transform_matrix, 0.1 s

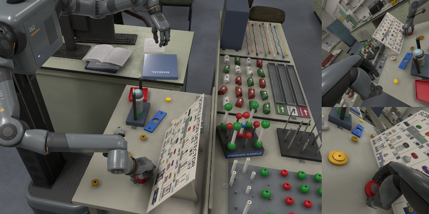R 587 -292 16, 0 0 -100, 62 78 0, 44, tips 17 15 124, 26 76 125, 6 76 124, -13 40 64. L 545 292 309, 0 0 -100, -76 65 0, 24, tips 17 -26 123, 25 -67 124, 6 -67 125, -13 -40 67. Base. Camera 769 -923 958, -13 74 -66, 98 18 2
right matrix: -0.781 0.624 0.001 0.587 0.624 0.781 -0.002 -0.292 -0.002 -0.001 -1.000 0.016; gripper: 0.044; thumb: 0.017 0.015 0.124; index: 0.026 0.076 0.125; middle: 0.006 0.076 0.124; ring: -0.013 0.040 0.064
left matrix: -0.645 -0.764 -0.001 0.545 -0.764 0.645 -0.001 0.292 0.002 0.000 -1.000 0.309; gripper: 0.024; thumb: 0.017 -0.026 0.123; index: 0.025 -0.067 0.124; middle: 0.006 -0.067 0.125; ring: -0.013 -0.040 0.067
base: 0.000 0.000 0.000

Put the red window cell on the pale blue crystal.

right matrix: -0.782 0.623 -0.001 0.585 0.623 0.782 -0.005 -0.288 -0.002 -0.005 -1.000 0.032; gripper: 0.029; thumb: 0.018 0.027 0.122; index: 0.025 0.068 0.124; middle: 0.006 0.070 0.123; ring: -0.013 0.040 0.062
left matrix: -0.645 -0.764 -0.002 0.546 -0.764 0.645 -0.001 0.292 0.002 0.001 -1.000 0.309
